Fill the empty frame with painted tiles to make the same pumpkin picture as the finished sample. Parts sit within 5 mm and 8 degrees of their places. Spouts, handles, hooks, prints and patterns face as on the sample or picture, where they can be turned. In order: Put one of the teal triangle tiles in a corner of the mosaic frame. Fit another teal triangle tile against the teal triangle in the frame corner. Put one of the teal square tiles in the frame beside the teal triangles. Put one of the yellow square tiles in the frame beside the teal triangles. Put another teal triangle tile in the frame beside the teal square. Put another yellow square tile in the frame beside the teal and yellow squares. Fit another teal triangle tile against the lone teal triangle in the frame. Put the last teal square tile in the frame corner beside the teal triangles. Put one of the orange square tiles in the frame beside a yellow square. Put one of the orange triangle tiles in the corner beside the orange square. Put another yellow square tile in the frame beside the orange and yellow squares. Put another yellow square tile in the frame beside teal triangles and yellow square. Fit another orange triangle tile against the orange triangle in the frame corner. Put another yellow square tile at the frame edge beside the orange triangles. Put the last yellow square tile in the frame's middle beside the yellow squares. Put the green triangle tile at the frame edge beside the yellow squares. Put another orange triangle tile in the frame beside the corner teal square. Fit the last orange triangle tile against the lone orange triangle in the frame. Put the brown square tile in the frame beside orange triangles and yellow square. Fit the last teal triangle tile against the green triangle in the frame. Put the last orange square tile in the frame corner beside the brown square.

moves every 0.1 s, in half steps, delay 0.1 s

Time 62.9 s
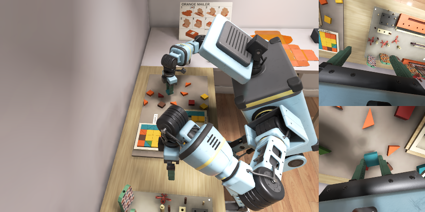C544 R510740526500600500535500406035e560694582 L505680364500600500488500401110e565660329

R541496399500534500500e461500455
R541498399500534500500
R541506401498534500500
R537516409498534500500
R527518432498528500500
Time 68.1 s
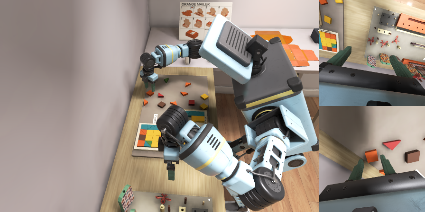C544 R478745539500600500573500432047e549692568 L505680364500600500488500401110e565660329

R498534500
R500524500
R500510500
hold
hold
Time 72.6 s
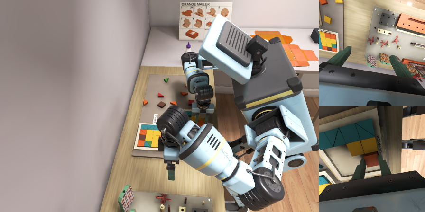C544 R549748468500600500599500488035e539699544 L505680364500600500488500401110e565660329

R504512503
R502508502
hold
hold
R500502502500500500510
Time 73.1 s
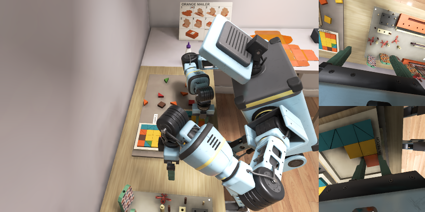C544 R549750469500600500599500488035e540701545 L505680364500600500488500401110e565660329

R500502500500500500508
hold
hold
R500492500
R500482500
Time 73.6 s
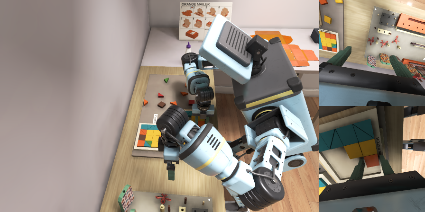C544 R549750469500600500599500488043e540701545 L505680364500600500488500401110e565660329

R491472505500500500493
R477466515500498500500
R455470529
R427478547500496500500
R407488558502494500500
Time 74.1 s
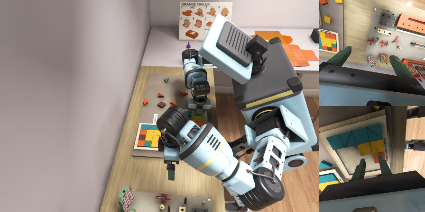C544 R542742473500600500599500489036e540697548 L505680364500600500488500401110e565660329

R401496561502494500500
R403500561500494500500
R403500561500494500500e515486535
R403500561500494502500
R403500561502494502500
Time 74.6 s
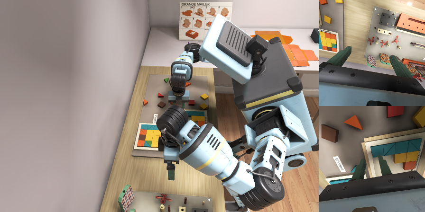C544 R516741489501600500600499495036e544694560 L505680364500600500488500401110e565660329

R405502561502494502500
R403500561
R403502561500496500500
R403502559500494500500
R405500557502494502500e486486473
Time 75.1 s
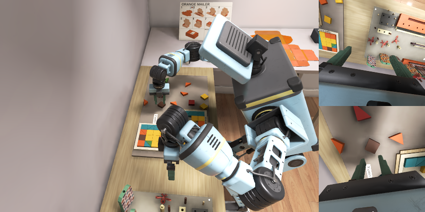C544 R491741506501600500600499500036e545692561 L505680364500600500488500401110e565660329

R406500555502494502500e482484463
R422504546500494502500e482490461
R448512532
R471510518502496502500
hold
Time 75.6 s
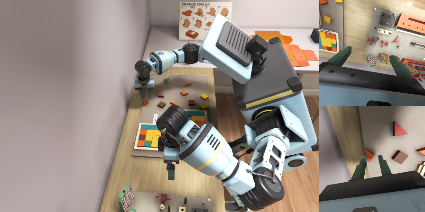C544 R471743519500600499600500504036e541690552 L505680364500600500488500401110e565660329

hold
hold
hold
R501512496
R501524494
R503532494
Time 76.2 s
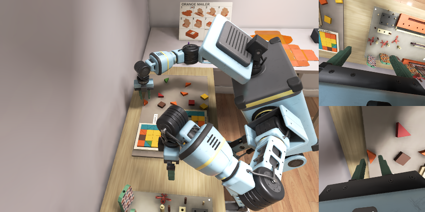C544 R471744519500600500600500505036e541691551 L505680364500600500488500401110e565660329

R502530498
R500520500
hold
R500502500
R500500500500500500480
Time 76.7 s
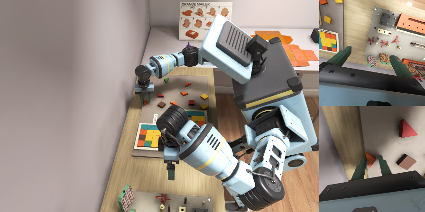C544 R471750518500600500600500505036e541694551 L505680364500600500488500401110e565660329

hold
R500500500
hold
hold
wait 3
R514478490500508500491
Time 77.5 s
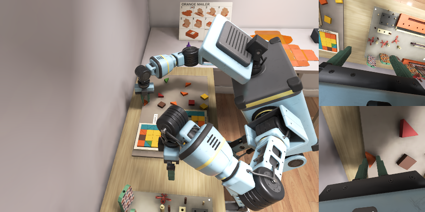C544 R471750518500600500600500505024e541694551 L505680364500600500488500401110e565660329

R530458479500516500500
R553454458500522500500
R574468443498526498500e511488530
R584478435498528498500
R588484433500528498500
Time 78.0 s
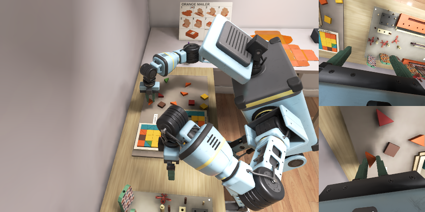C544 R482742510499600500599501490024e543691556 L505680364500600500488500401110e565660329

R588490431500528498500
R588494431498528500500
R588496433498528500500
R586498433498526498500e493502483
R586500431498526498500e490502476
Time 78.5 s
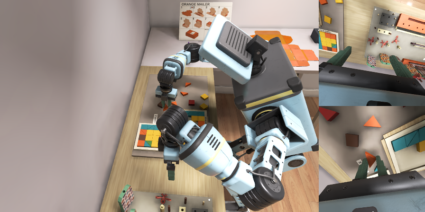C544 R505739492499600500593501465024e543693558 L505680364500600500488500401110e565660329

R586500433500528498500e488502472
R588500433500528498500
R586500433498528498500
R586502433498528498500
R586500435500528500500
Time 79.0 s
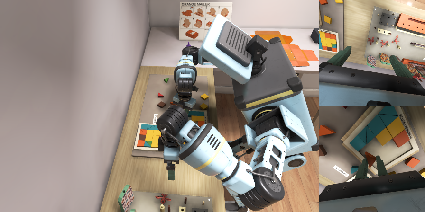C544 R528739474500600500582500442024e540694549 L505680364500600500488500401110e565660329

R586504435500528500500
R579512440498528498500
R558516455498524498500
R535514473500518500500
R516508488
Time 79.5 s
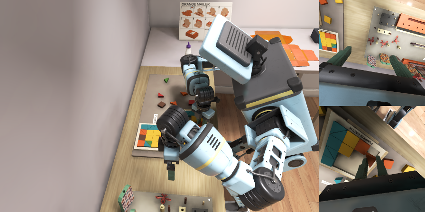C544 R548741458500600500565500424024e537698533 L505680364500600500488500401110e565660329

hold
R500500500
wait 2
R498506500
R496514497
R496516499
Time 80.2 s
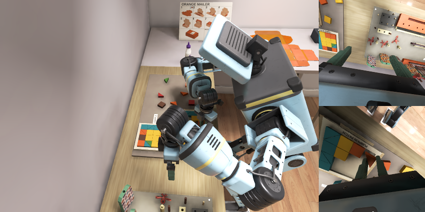C544 R550743456500600500562500422024e537699531 L505680364500600500488500401110e565660329

R498514500e502504502
R502510502e501502504
R503508505e501502506
R503510505e501506504
R504512501e500504502
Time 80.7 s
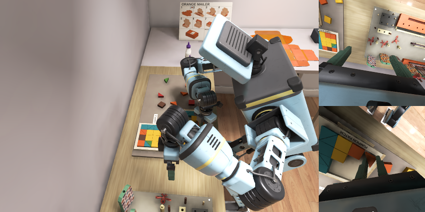C544 R550746457500600500562500422024e537700532 L505680364500600500488500401110e565660329

R502510498
hold
hold
hold
R500500500500500500510
R500500500500500500508
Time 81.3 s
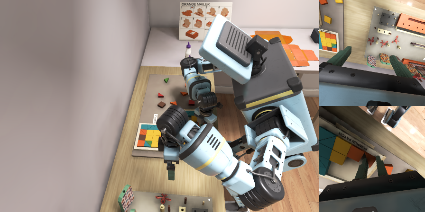C544 R550748457500600500562500422024e537700532 L505680364500600500488500401110e565660329

hold
hold
R496492497500506500515
R490476488500514500500
R476470474500524498500
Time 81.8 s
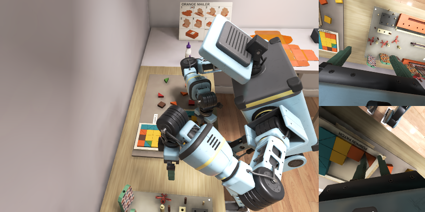C544 R550748457500600500561500421032e537700532 L505680364500600500488500401110e565660329

R462474457500532498500
R452482446500536500500
R451488443500536502500
R451494443500536500500
R452498446500536500500
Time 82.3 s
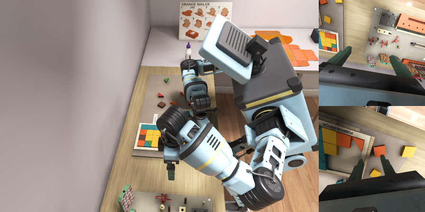C544 R540742445500600500536500407047e536697521 L505680364500600500488500401110e565660329

R461502455500532500500
R473504469500526502500
R485504483498518502500
hold
hold
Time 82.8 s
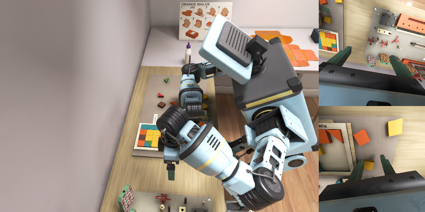C544 R531742435500600500511500401047e537696511 L505680364500600500488500401110e565660329

hold
B497502500
B489509500
B477517500
B467524500
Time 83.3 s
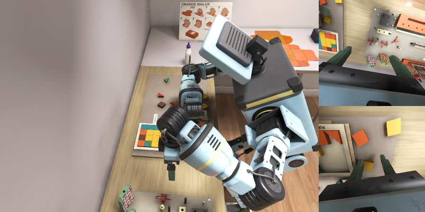C544 R532742434500600499510499401047e539697510 L506680364500600500488500401110e566660328

B463527500
B465527500
B471522500
B482514500
hold
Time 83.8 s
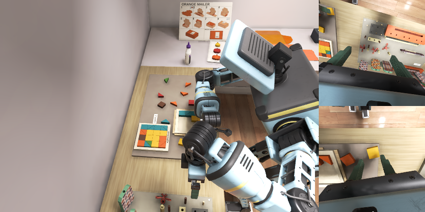C544 R549742418500600500510500401047e555697494 L523680347500600500488500401110e582660313

hold
hold
hold
hold
hold
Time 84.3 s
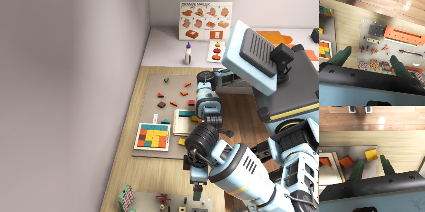C544 R549742417500600500510500401047e556697493 L524680347500600500488500401110e583660311

hold
R497518504
R495536505
R495540505
R498532502
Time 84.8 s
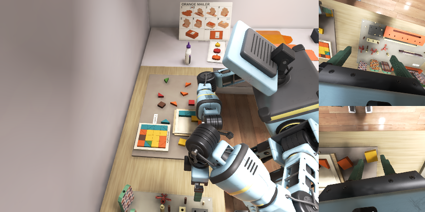C544 R549746418500600500510500401047e556699494 L524680346500600500488500401110e584660311

R500520500
R500508500
R500502500
hold
R500500500500500500480
